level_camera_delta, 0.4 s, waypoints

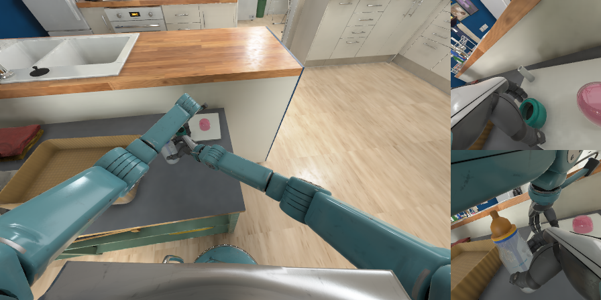R -224 501 357, -89 45 -11, -11 1 99, 50, tips 16 13 124, 22 78 125, 5 79 125. L -210 526 491, 0 100 0, 83 0 -55, 78, tips 15 0 124, 21 -94 125, 4 -94 125. Base. Camera 561, 0 81 58, 100 0 0

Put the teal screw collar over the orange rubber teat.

R500501500500500500485t504547483i498468491m500482495 L500506500500500500498t500499500i500501500m500502500
